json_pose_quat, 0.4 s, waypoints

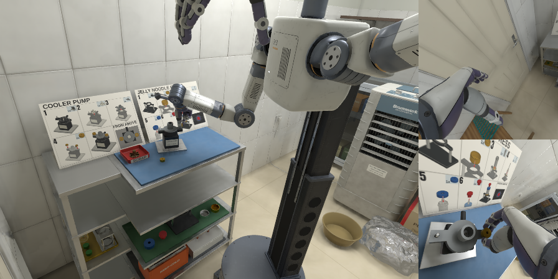R 409 -398 140, 0 1 -100, -40 -92 -1, 17, tips 13 31 124, 24 64 125, 6 62 124, -10 40 59, -21 40 54. L 442 401 646, 0 0 -100, -100 0 0, 96, tips 15 12 123, 21 -106 124, 4 -106 125, -13 -107 122, -28 -104 102. Camera 549 763 676, -22 -86 -47, -97 22 6
{"right": {"position": [0.409, -0.398, 0.140], "rotation": [0.004, -0.979, 0.204, -0.001], "gripper": 0.017, "thumb": [0.013, 0.031, 0.124], "index": [0.024, 0.064, 0.125], "middle": [0.006, 0.062, 0.124], "ring": [-0.010, 0.040, 0.059], "little": [-0.021, 0.040, 0.054]}, "left": {"position": [0.442, 0.401, 0.646], "rotation": [0.000, -0.707, 0.707, 0.000], "gripper": 0.096, "thumb": [0.015, 0.012, 0.123], "index": [0.021, -0.106, 0.124], "middle": [0.004, -0.106, 0.125], "ring": [-0.013, -0.107, 0.122], "little": [-0.028, -0.104, 0.102]}}

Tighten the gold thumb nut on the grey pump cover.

{"right": {"position": [0.409, -0.399, 0.140], "rotation": [-0.003, -0.995, 0.102, 0.001], "gripper": 0.022, "thumb": [0.013, 0.027, 0.124], "index": [0.024, 0.067, 0.125], "middle": [0.006, 0.066, 0.124], "ring": [-0.010, 0.040, 0.060]}, "left": {"position": [0.442, 0.400, 0.646]}}
